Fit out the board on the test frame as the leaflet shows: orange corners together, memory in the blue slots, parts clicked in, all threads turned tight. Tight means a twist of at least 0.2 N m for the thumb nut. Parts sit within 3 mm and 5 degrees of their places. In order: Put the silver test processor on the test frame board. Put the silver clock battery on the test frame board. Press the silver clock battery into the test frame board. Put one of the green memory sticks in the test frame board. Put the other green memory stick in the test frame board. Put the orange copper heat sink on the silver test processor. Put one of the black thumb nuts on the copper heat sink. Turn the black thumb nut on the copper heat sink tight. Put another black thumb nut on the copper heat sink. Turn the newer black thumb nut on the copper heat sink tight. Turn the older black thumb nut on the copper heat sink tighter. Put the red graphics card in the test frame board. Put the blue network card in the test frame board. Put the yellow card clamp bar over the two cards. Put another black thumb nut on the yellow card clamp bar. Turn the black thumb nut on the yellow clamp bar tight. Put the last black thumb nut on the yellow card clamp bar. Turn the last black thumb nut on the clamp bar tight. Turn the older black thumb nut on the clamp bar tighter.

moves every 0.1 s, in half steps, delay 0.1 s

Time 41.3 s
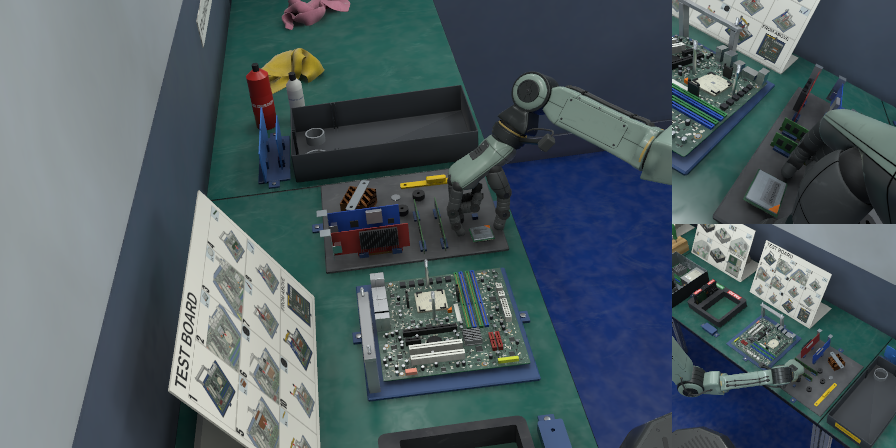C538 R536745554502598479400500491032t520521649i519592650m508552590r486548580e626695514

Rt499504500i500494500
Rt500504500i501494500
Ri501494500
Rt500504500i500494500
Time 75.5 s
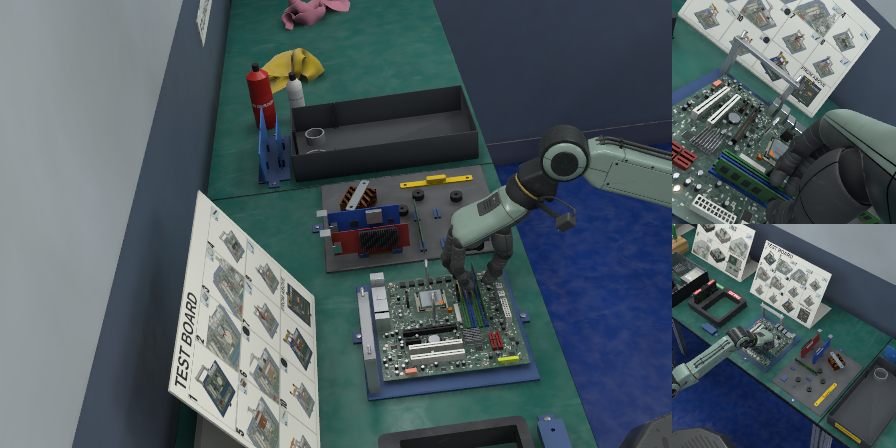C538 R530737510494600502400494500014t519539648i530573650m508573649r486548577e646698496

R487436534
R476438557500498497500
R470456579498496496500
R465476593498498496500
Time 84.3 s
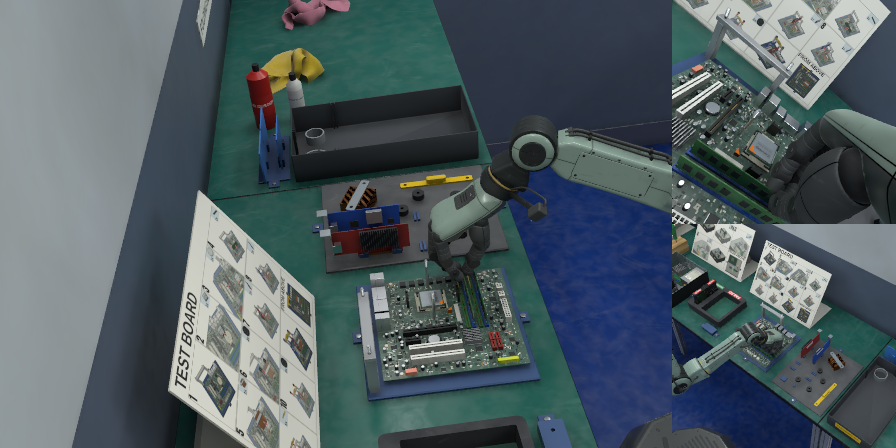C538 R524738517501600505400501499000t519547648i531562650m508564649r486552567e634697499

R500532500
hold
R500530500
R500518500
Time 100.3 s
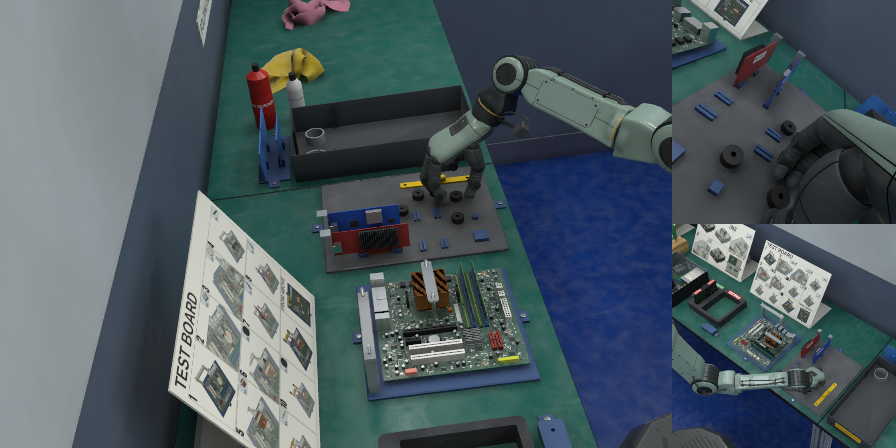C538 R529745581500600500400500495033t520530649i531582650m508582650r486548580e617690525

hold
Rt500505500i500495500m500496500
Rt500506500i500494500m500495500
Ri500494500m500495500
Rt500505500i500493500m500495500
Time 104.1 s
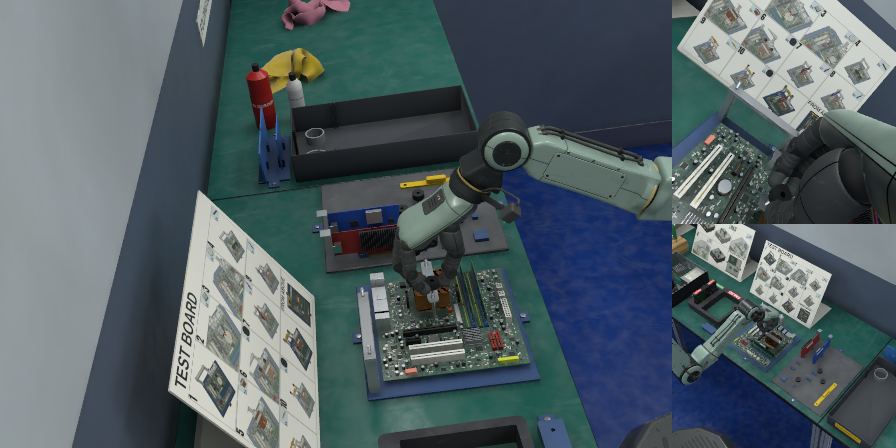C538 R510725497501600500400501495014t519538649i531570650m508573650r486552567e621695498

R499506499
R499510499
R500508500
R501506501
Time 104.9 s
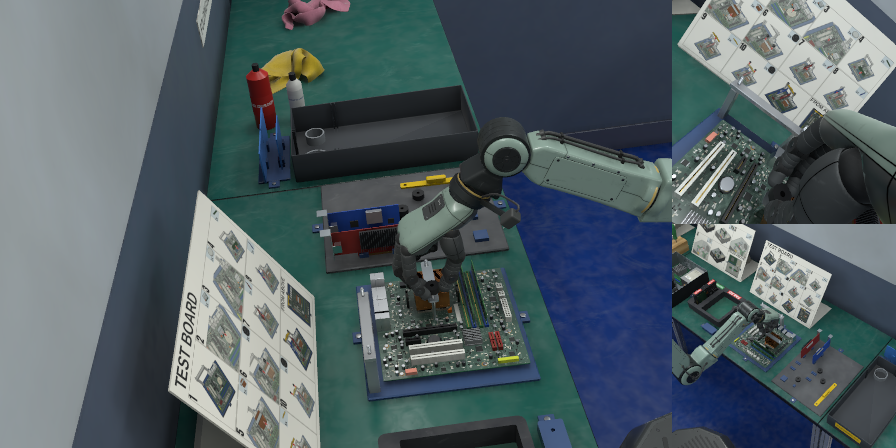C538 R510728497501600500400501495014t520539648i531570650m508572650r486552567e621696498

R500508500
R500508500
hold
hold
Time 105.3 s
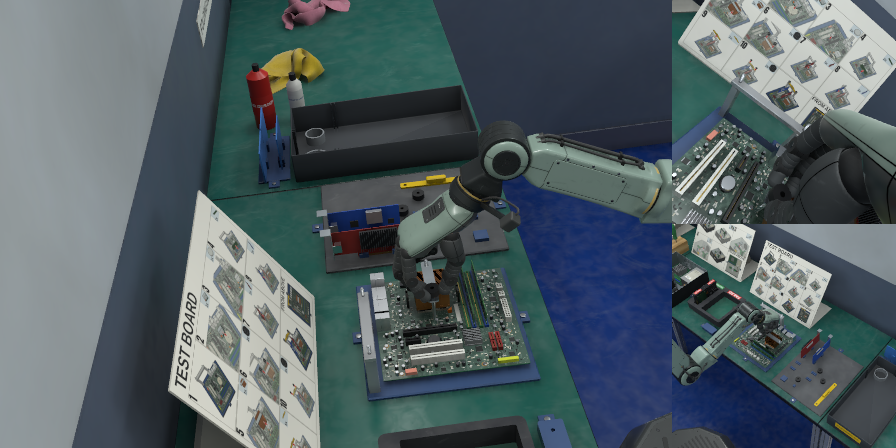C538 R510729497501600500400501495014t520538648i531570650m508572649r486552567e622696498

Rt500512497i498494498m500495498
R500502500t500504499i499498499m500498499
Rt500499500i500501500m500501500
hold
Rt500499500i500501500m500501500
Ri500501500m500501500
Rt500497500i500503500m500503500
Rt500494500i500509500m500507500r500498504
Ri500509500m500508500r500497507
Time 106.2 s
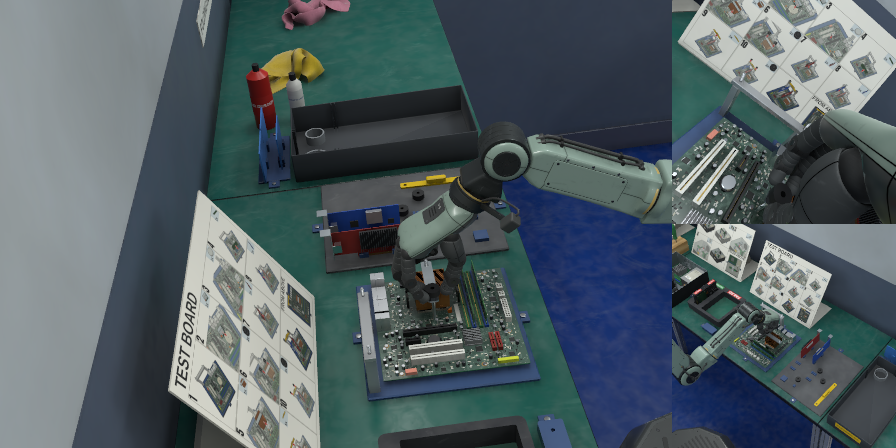C538 R510730497501600500400501495021t520535649i531574650m508575649r486552567e622696498

Rt500498500i500506500m500504500r500497509
R497498497i499501500r500498507
R483496484r500499505
R468496473500500503500t499501500r500500503
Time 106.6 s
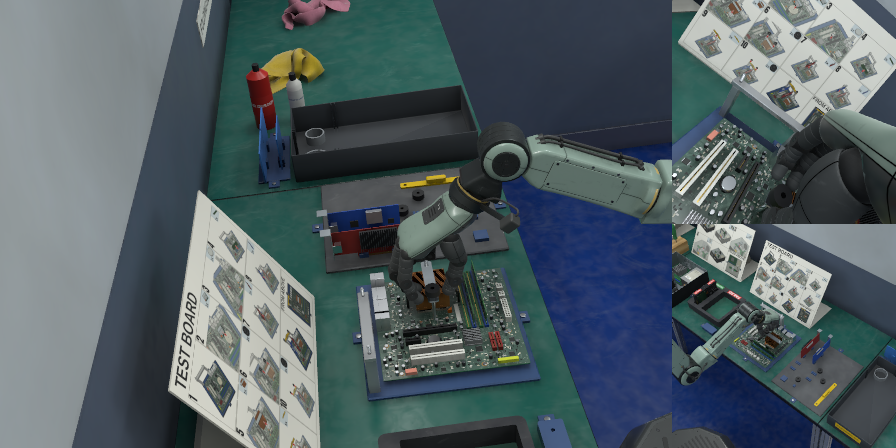C538 R510730497501600500400501495030t520531649i531581650m508581649r487548577e622696498

R460498479r500500502
R459498494
R464498515t499506499r500500501
R474500533t497507499
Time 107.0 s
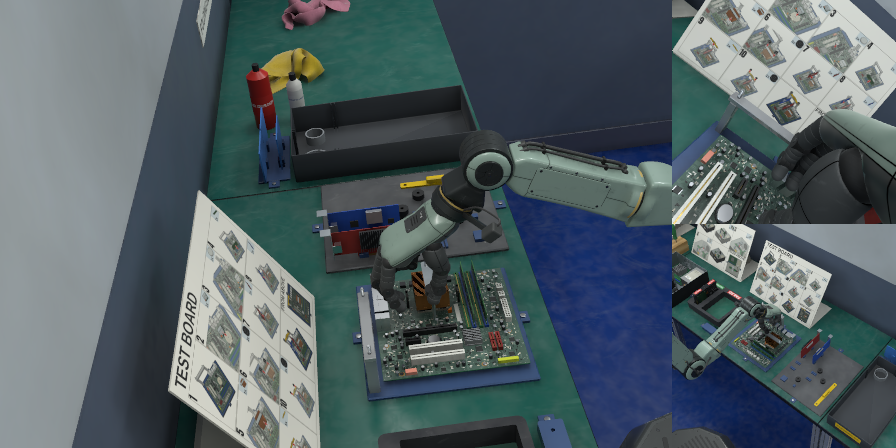C538 R502729493501600500400501495033t522528649i530580650m508581649r487548579e615694497

R493500543t494505499
R514500541t493501499
R532502527t494497500
R540502507t497495500
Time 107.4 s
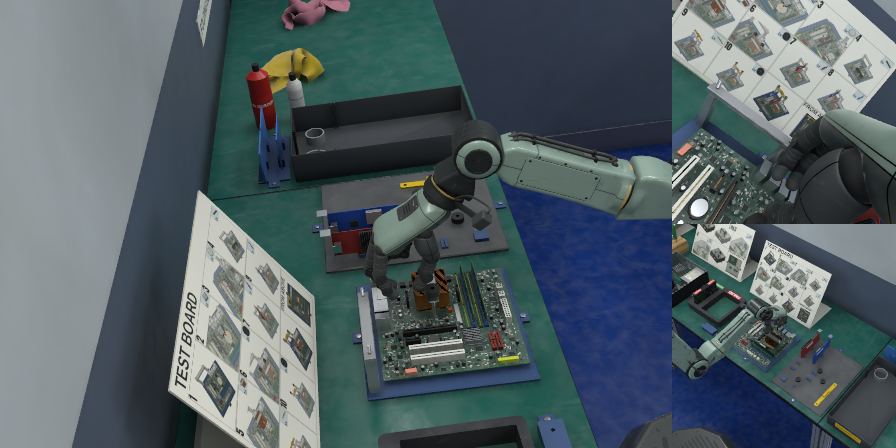C538 R501729501500600500400500495024t518537647i530580650m508581649r486548580e613693499

R536502485t500494501
R526502470t502494501
R506502462t505495502
R486500462t508498501
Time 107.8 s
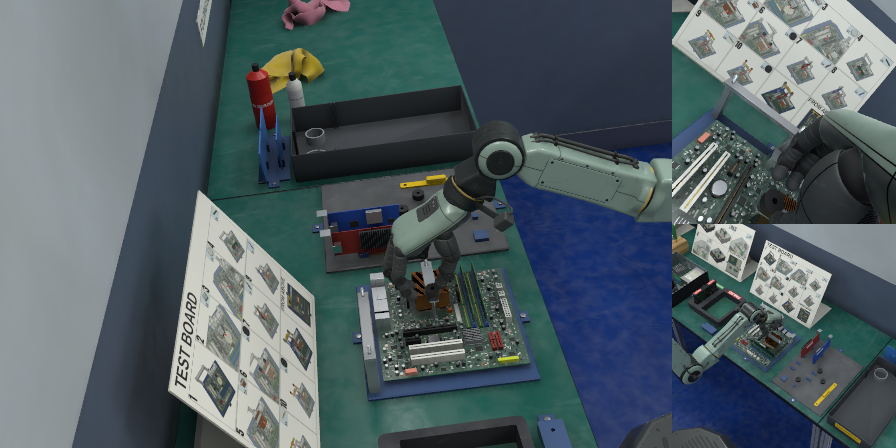C538 R508729498500600500400500495032t512530648i530580650m508581649r486548580e620695498

R468500473t508503501
R459500491t507507500
R462498514t503510499
R471498531t500510498
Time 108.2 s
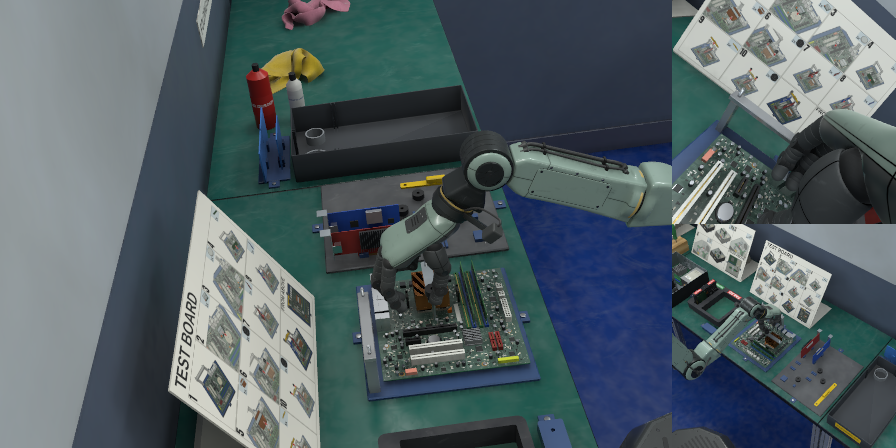C538 R502730493501600500400501495035t524526650i530580650m508581649r486548580e616694497

R493498540t496508498
R512500539t493502499
R529502527t493498500
R540502510t493493501
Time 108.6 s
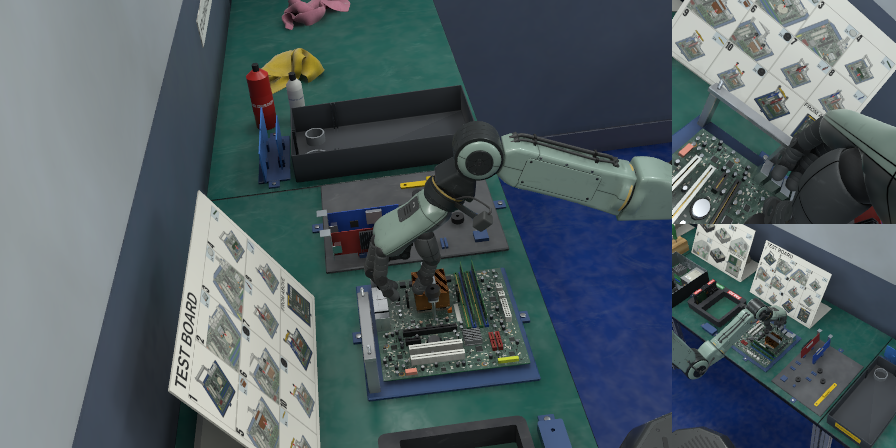C538 R501729500500600500400500495020t523541646i530580650m508581649r486548580e613693499

R538504489t496489502
R529504469t499487503
R509502459t504488503
R489502459t509493502
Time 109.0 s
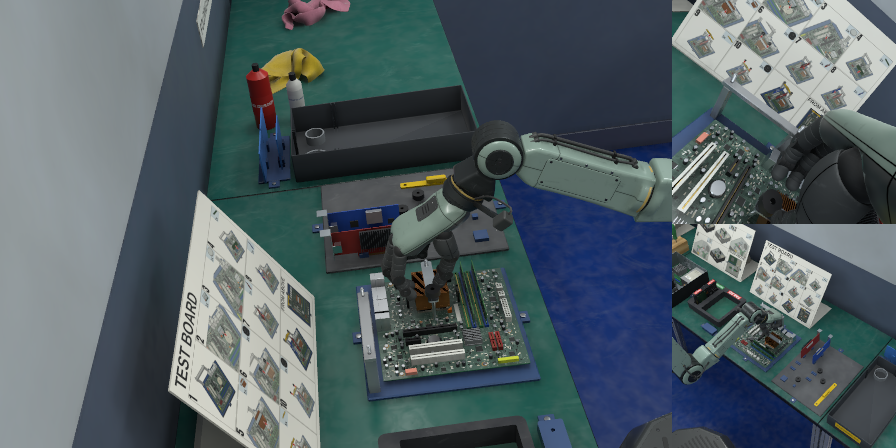C538 R508730498500600500400500495031t511530648i530580650m508581649r486548580e620695498

R468500473t509499501
R459500491t508504500
R462500514t504508500
R473498532t501510499
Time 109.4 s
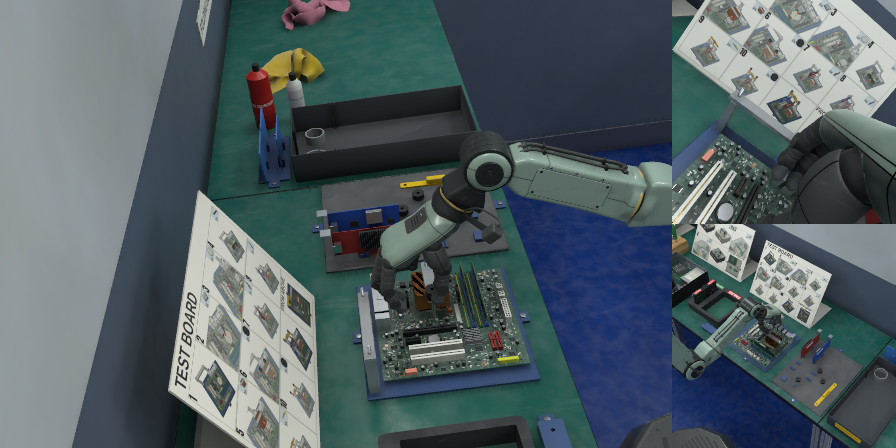C538 R502730493501600500400501495039t524523650i530580650m508581649r486548580e615694497

R493498540t496510499
R511500541t493506499
R529502530t491500500
R541504514t490494501
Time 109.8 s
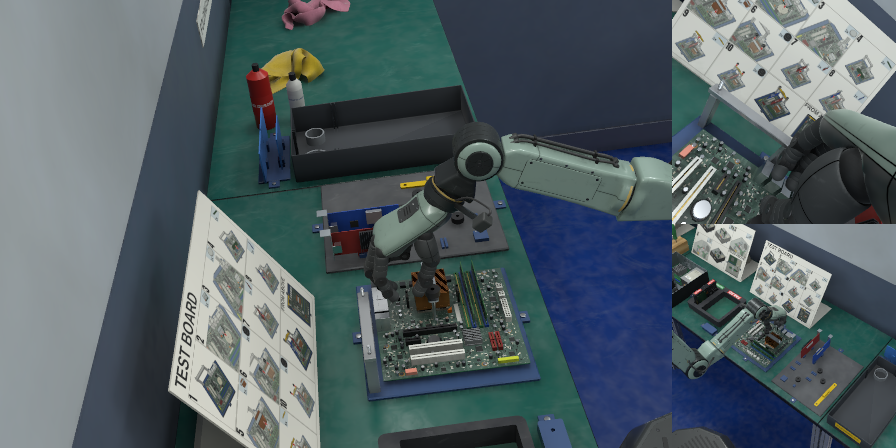C538 R501729500500600500400500495019t526542647i530580650m508581649r486548580e613693499

R539504490t491488502
R530506468t496485503
R510504457t501485503
R489504459t507490502
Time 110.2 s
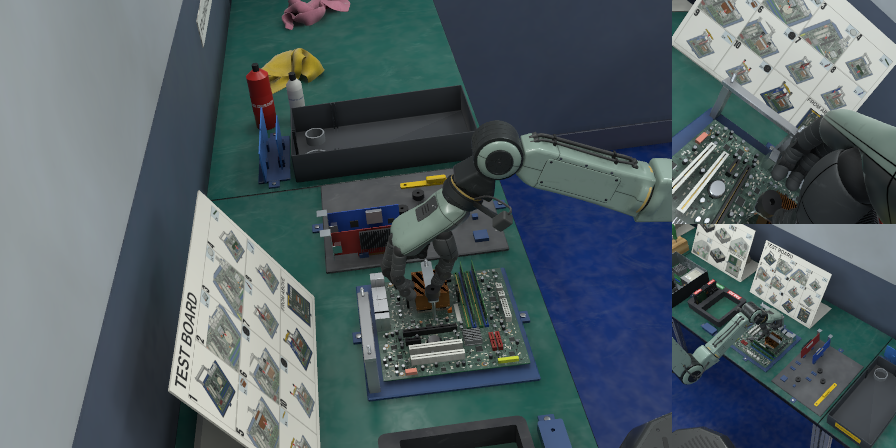C538 R508730498500600500400500495030t510531648i530580650m508581649r486548580e620695498

R469500471t509498501
R459500491t509504500
R462500514t507509500
R471498531t502512499
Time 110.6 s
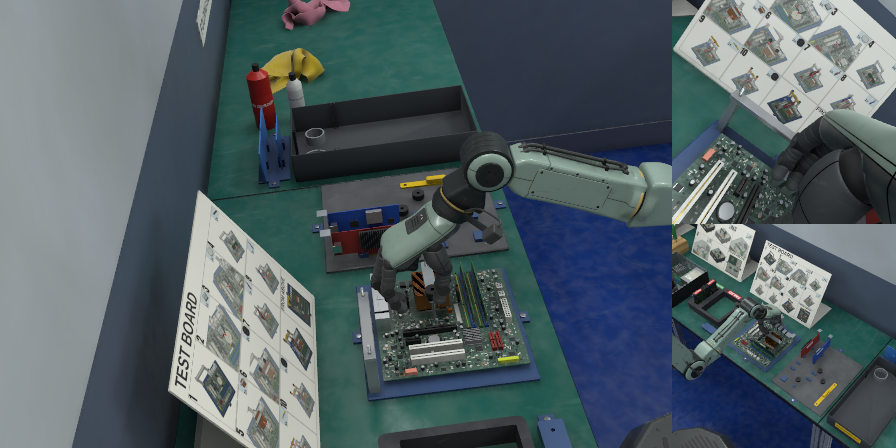C538 R502730493501600500400501495041t523520650i530580650m508581649r486548580e616694497

R490498540t496513498
R508498544t493510498
R527500536t487504499
R540504516t488496501
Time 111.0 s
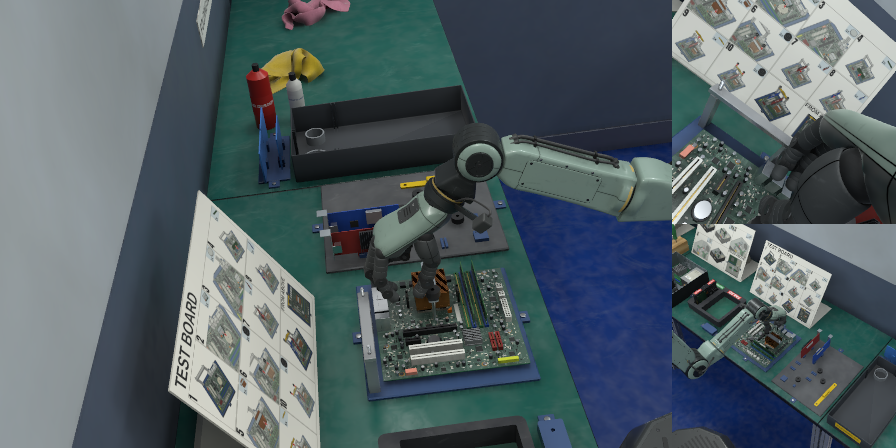C538 R501729500500600500400500496020t527541646i530580650m508581649r486548580e613693499

R541504489t491490502
R533504471t496487503
R523504475t501487503
R518502487t506491502
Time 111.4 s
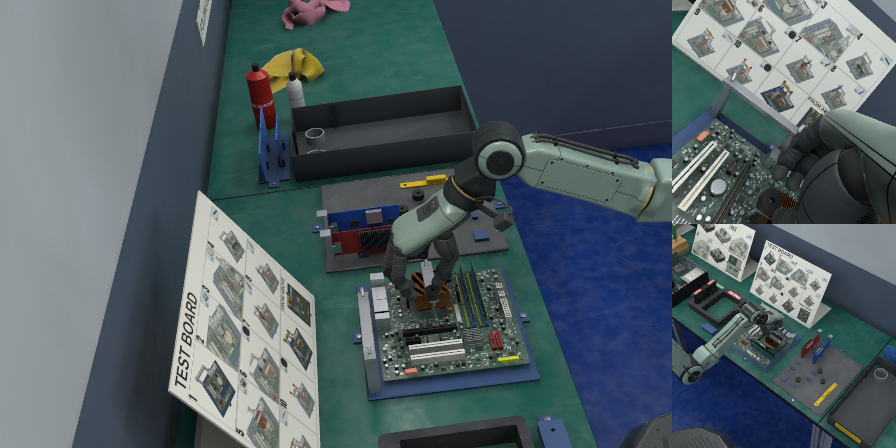C538 R508730498500600500400500495028t511533648i530580650m508581649r486548580e620695498

Rt506496501
Rt504501500
R500500503t503504499
hold
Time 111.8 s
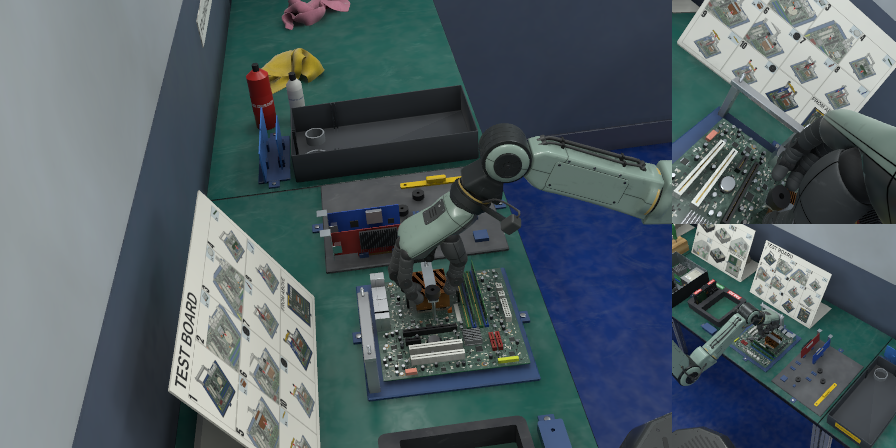C538 R510730497500600500400500495033t518528649i530580650m508581649r486548580e622696498

R500500494
R502500472
R504500455
R514500483
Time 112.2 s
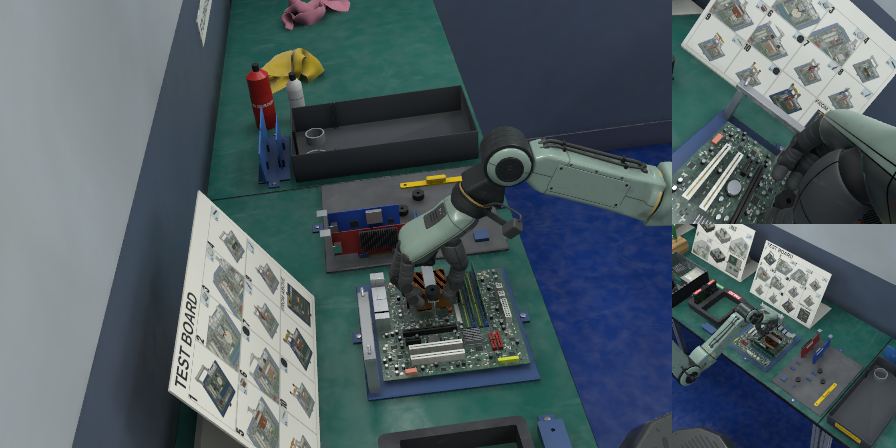C538 R510730493500600500400500495029t519532648i530580650m508581649r486548580e623696497

R519500526
R507500559
R492502570
R479502546m500497500
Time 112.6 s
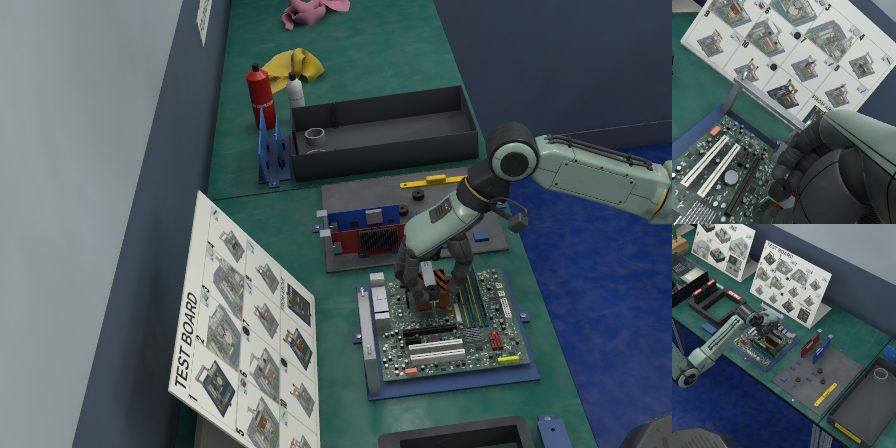C538 R512730499500600500400500495031t519532648i531583650m508582650r486548580e625696498

R473500511
R478498468
R491498442
R507498466
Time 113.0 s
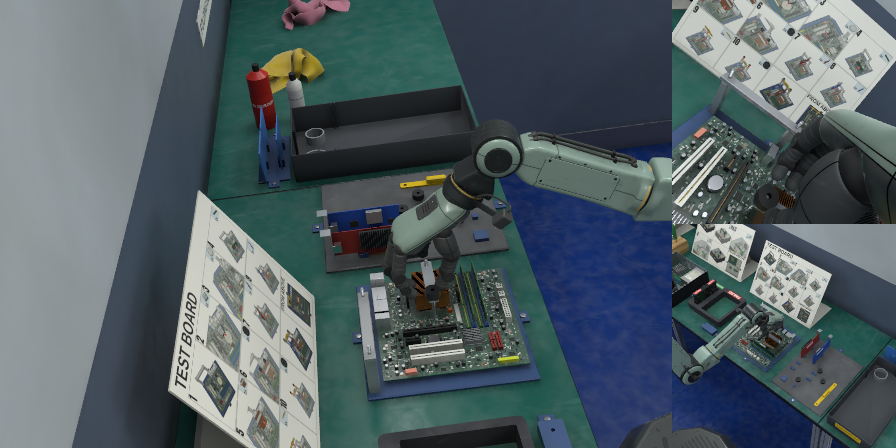C538 R507730499501600500400501495031t516530648i530581650m508580650r486548580e620695499

R517494497t505504500
R513478510t504505500
R505456510t501502500
R501436517
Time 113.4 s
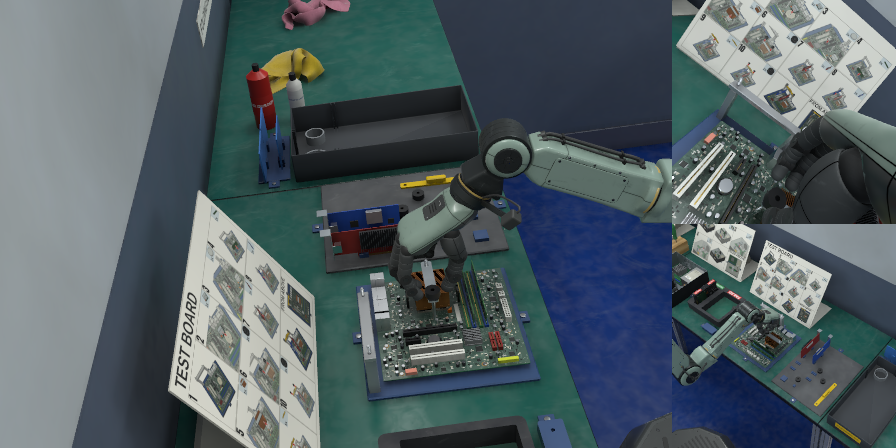C538 R510727497500600500400500495029t520532648i530580650m508580650r486548580e622696498

R500428533t499499500
R500442561
R500466585
R499490598
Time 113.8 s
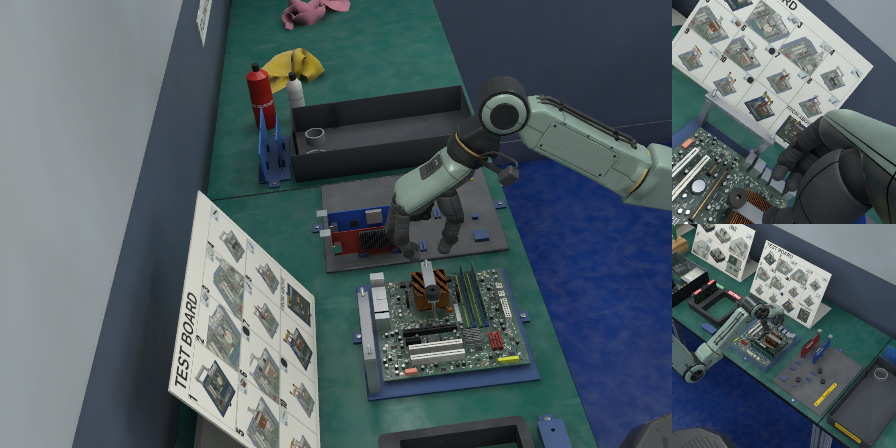C538 R510713507500600500400500495029t520532648i530580650m508580650r486548580e617694500

R499508600
R500514599
R500516599
R500516599
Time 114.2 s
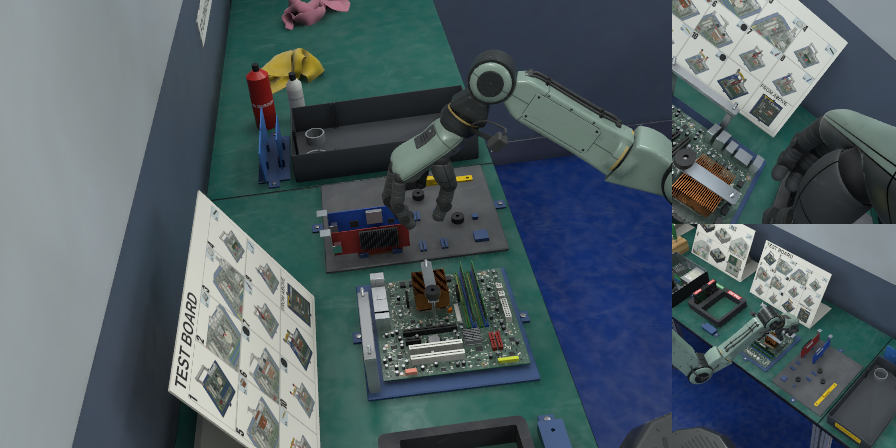C538 R510715529500600499400500495029t520532648i530580650m508580650r486548580e613693507

R499516600
R500516599
R500514599
R500514599
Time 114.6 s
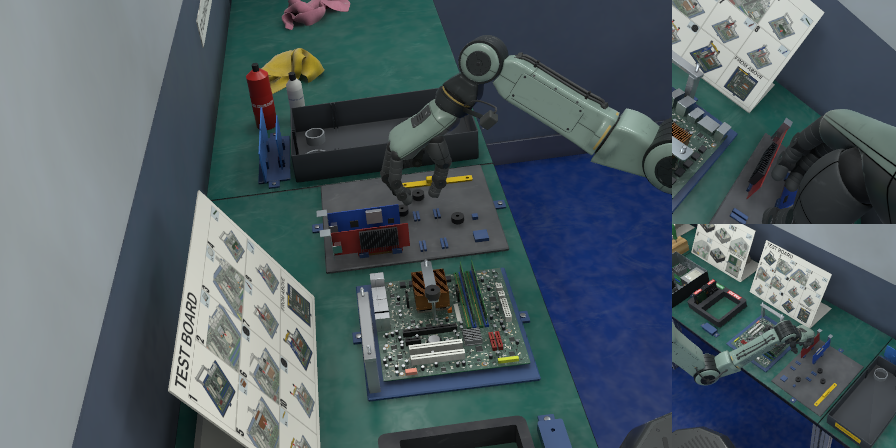C538 R510719551500600499400500495029t520532648i530580650m508580650r486548580e610690516

R500516599
R501520598
R501526595
R501538581
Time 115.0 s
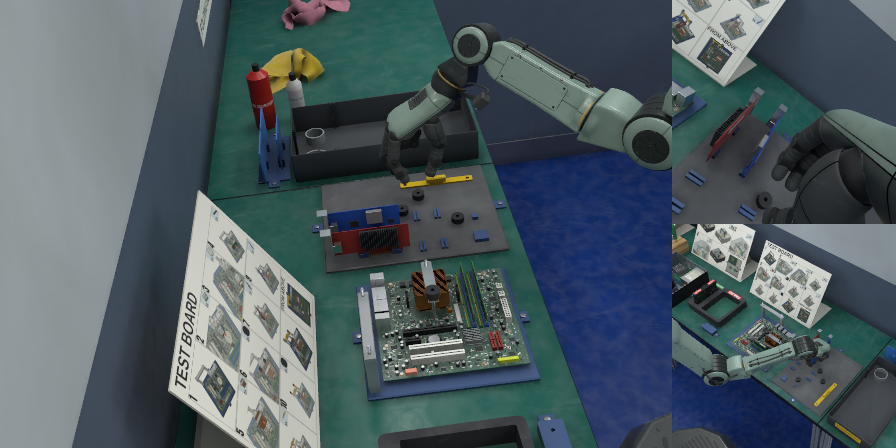C538 R510723573500600499400500495029t520532648i530580650m508580650r486548580e605686526

R500550564
R498552537
R499544516
R500524503
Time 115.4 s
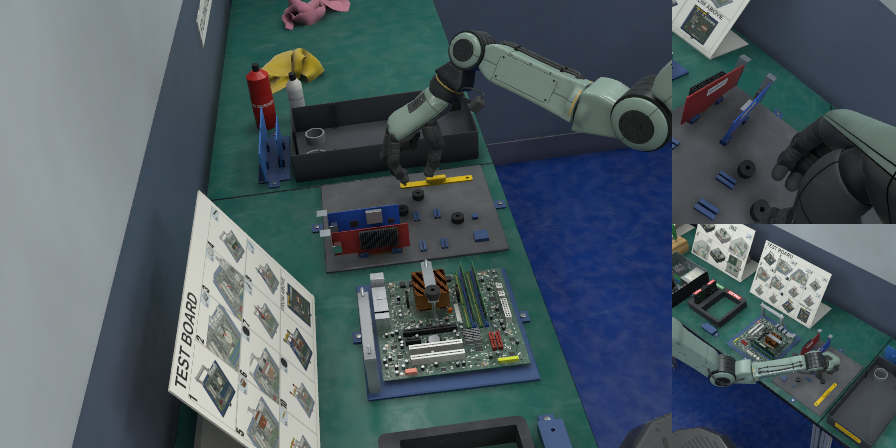C538 R510733585501600499400501495029t520532648i530580650m508580650r486548580e603681534

hold
hold
hold
R500518500t500498500i500502500m500502500
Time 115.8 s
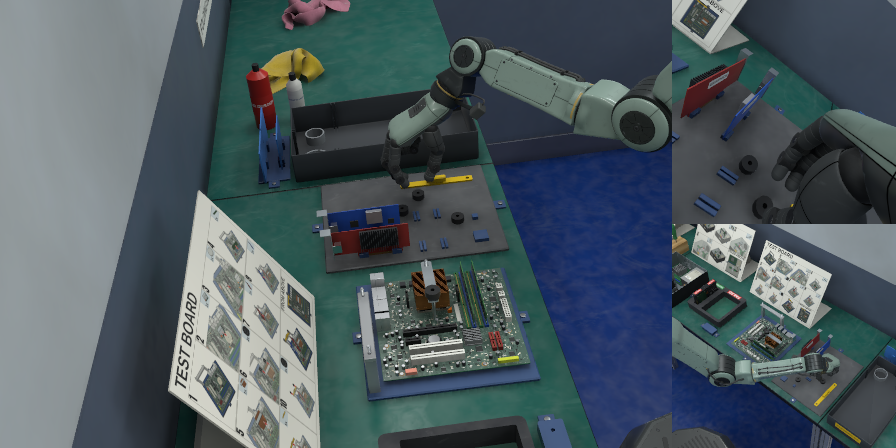C538 R510735585500600500400500495029t520532648i530580650m508580650r486548580e603682534

R499532501
R500538500
R500534500
R500528500
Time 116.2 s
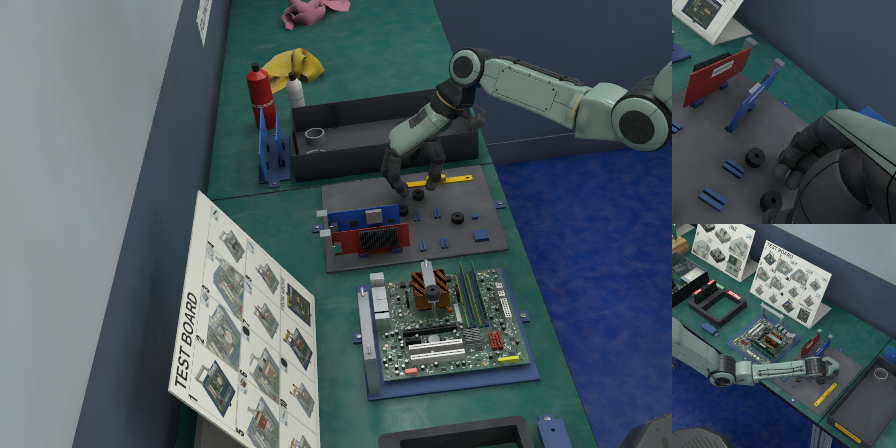C538 R510742586500600500400500495033t519530648i530582650m508582650r486548580e603681534

R500516500
R500508500
hold
hold
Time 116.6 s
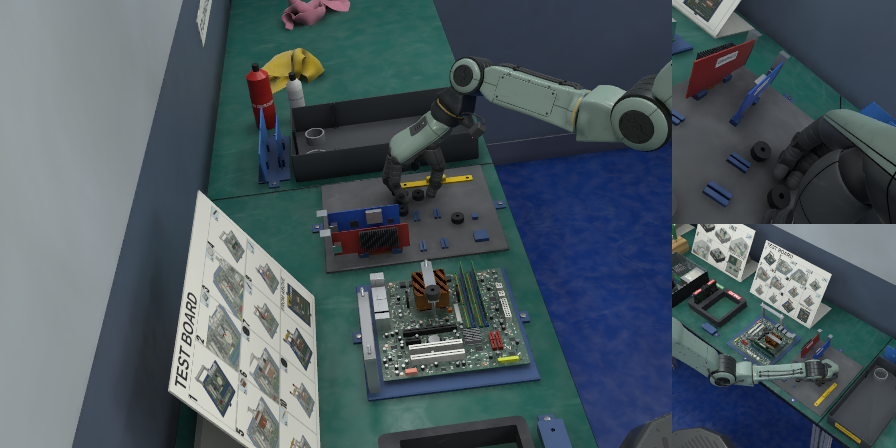C538 R510745586500600500400500495033t519530648i530582650m508582650r486548580e603681534

Rt500502500i500499500m500498500
Rt500505500i500495500m500495500
hold
Rt500504500i500495500m500495500
Rt500504500i500495500m500495500
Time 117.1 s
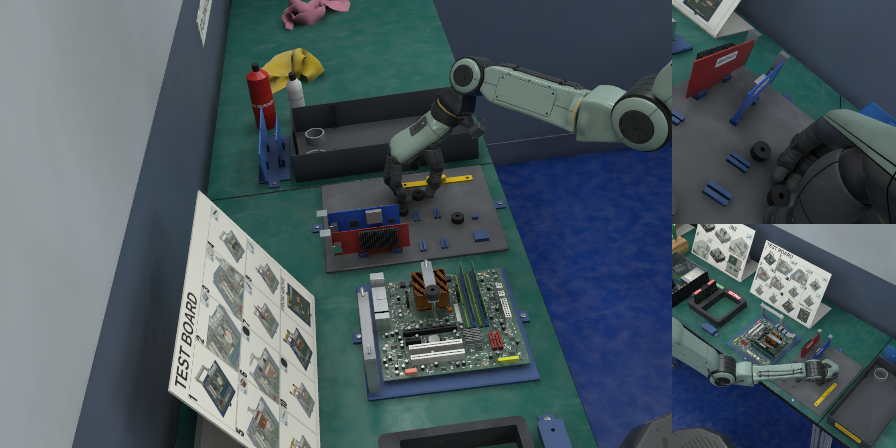C538 R510745586500600500400500495025t519534649i530578650m508577650r486548580e603681534

Rt500504500i500495500m500495500
Rt500504500i500495500m500495500
Rt500505500i500495500m500494500
Rt500503499i500499499m500498499
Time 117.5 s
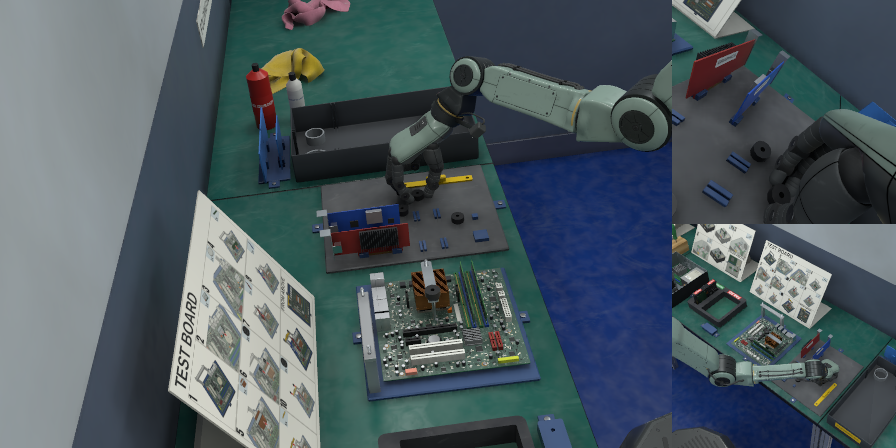C538 R510745586500600500400500495018t520536649i531573650m508572650r486548580e603681534

Rt501509498i499497499m500497498r500500498
Rt501515496i499495498m500495497r500500496
Rt501516495i499493498m500493497
R500498500t501516496i499492498m500492497r500500496
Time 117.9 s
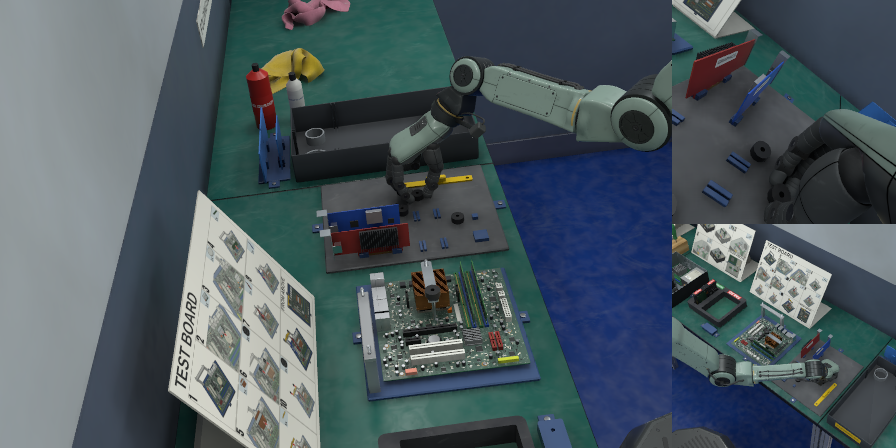C538 R510745586500600500400500495015t520538649i531572650m508572650r486548577e603681534

R500480497r500500497
R500456492r500500497
R501438476t501515495i499492497r500501497
R500432456
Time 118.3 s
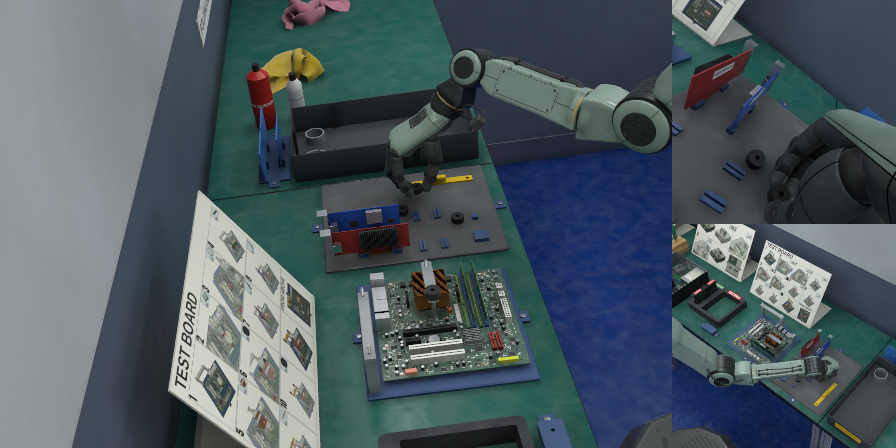C538 R510739584500600500400500495014t520538649i531572650m508572650r487548573e603682533

R498440435r500501497
R498452418
R499466405r500501497
R499476402500500497500
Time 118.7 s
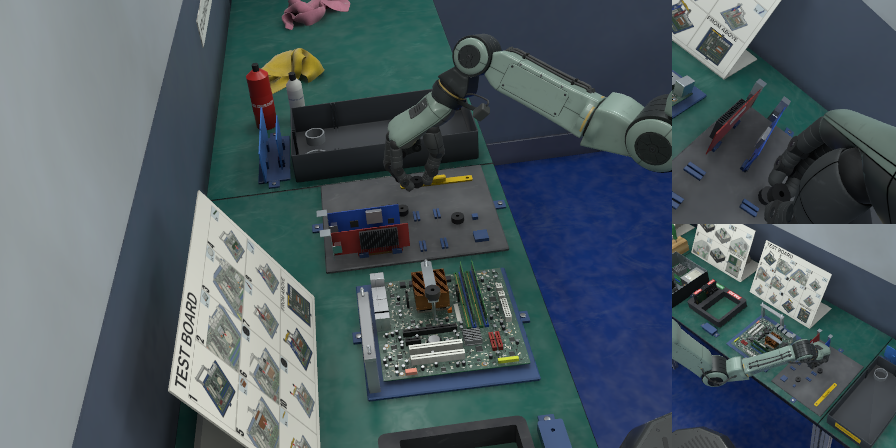C538 R510726569500600501400500495014t520538648i531572650m509571650r486550570e606686526

R499478402
R499478402r500502499
R499478402499498499500
R500478401
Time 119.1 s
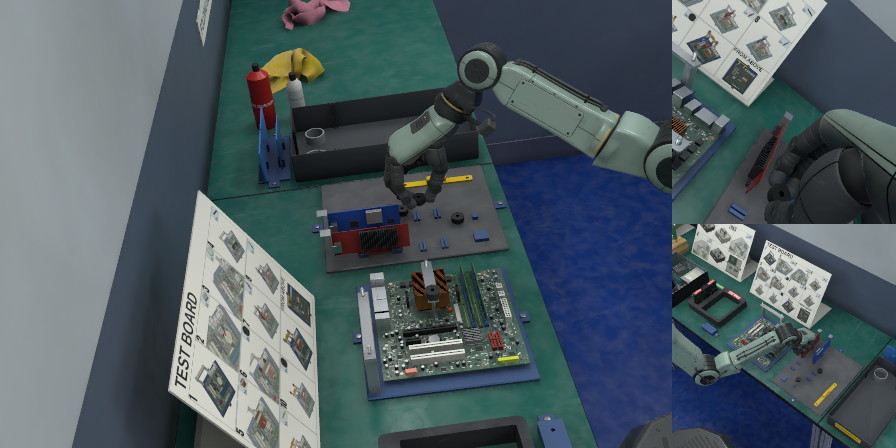C538 R510721548501600501400501495014t520538648i531572650m509571650r486551568e610690515

R499480402
R499486402497500497500
R500506412
R499524428
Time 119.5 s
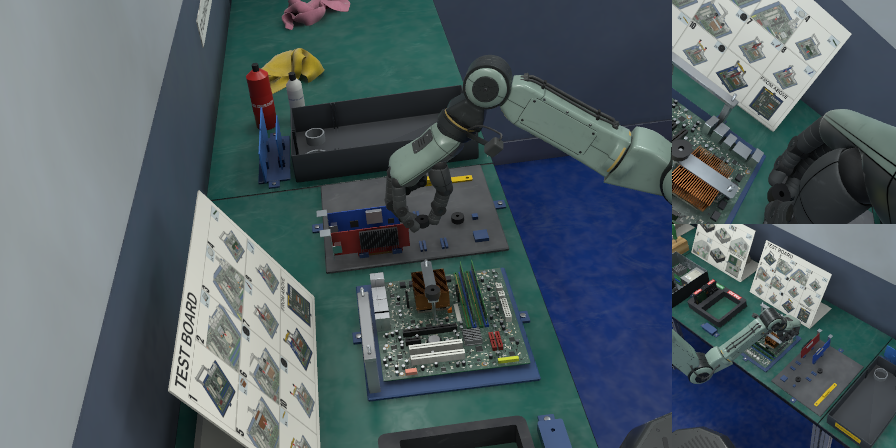C538 R509718526502600501400502495014t520538648i531572650m509571650r486552567e613693507

R499536455
R499538477
R500526494
hold
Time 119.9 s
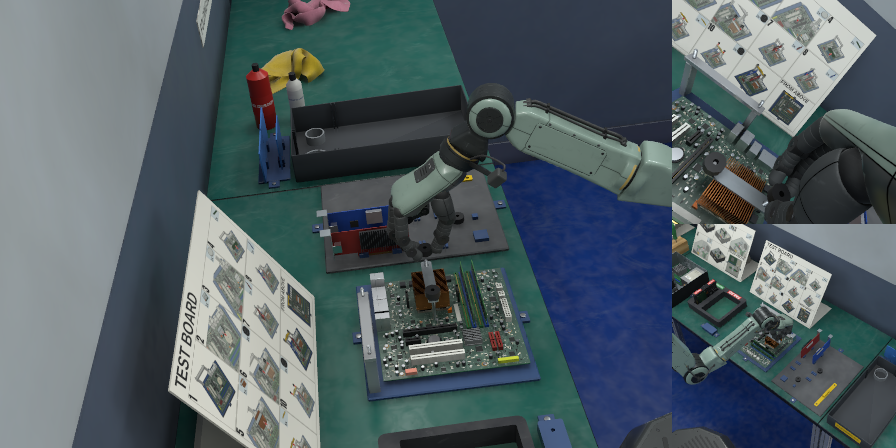C538 R509725517503600500400503495014t520538648i531572650m509571650r486552567e616694503

hold
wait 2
R500502500
R500506500
R500510500
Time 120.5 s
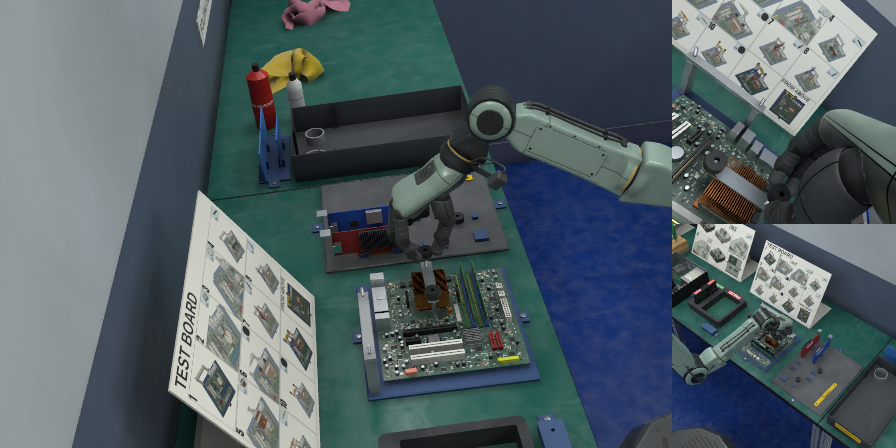C538 R509726518502600500400502495014t520538648i531572650m509571650r486552567e617694503

R500508500
R500506500
R500504500
R500504500
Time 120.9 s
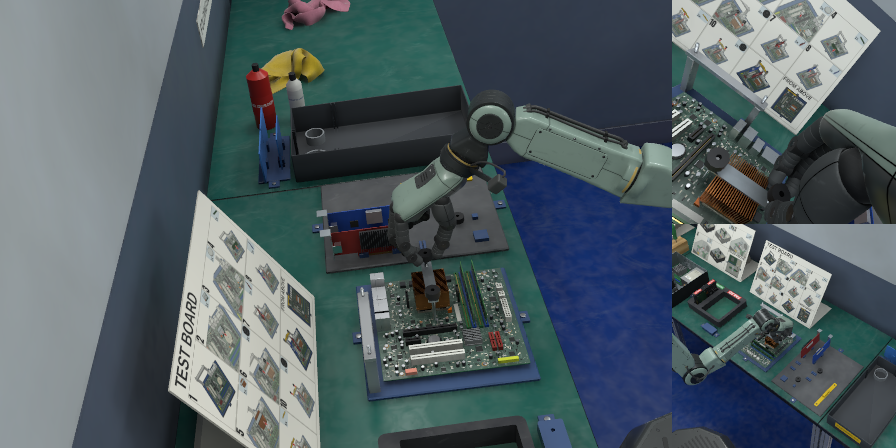C538 R509728518502600500400502495014t520538648i531572650m509571650r486552567e617694503

R500506500
R500508500
R500506500
R500506500
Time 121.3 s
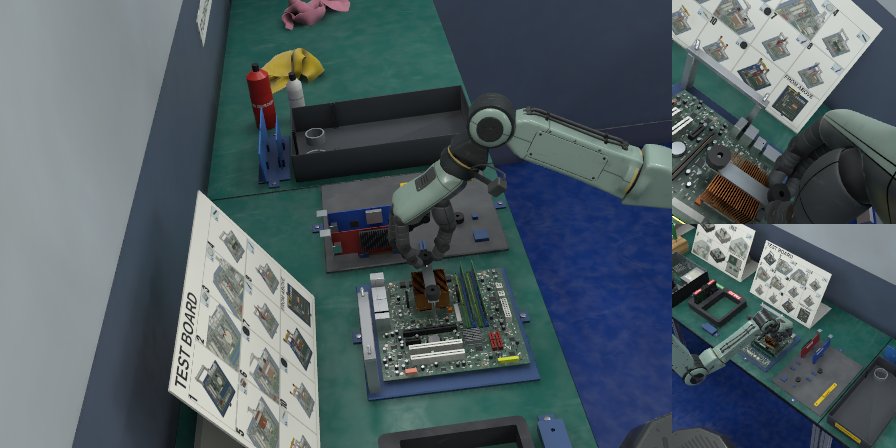C538 R509729518502600500400502495014t520538648i531572650m509571650r486552567e618694503

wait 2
Rt501512497i499495498m499494497
Rt500504499i500498499m500498499
Rt500499500i500501500m500501500
hold
Rt500499500i500501500m500501500
